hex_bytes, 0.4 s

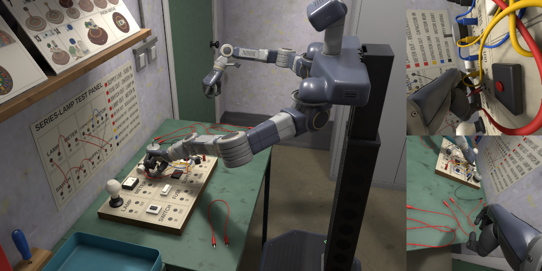R 16 714 1625, 0 100 0, -74 0 -67, 10, tips 18 29 106, 18 64 108, 6 43 74, -10 40 66, -21 39 60. L -261 816 1125, -64 61 -46, 58 0 -81, 0, tips 17 -37 105, 19 -56 107, 6 -45 62, -10 -43 56, -22 -42 51. Base. Camera 874, -2 50 87, 100 5 0

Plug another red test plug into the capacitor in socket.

800800800800800800E658008008008008008008008008008008008008008008008278077A87FC83A7FFFF57F582C82B7F17DF81E800800800800800800800800800800800800
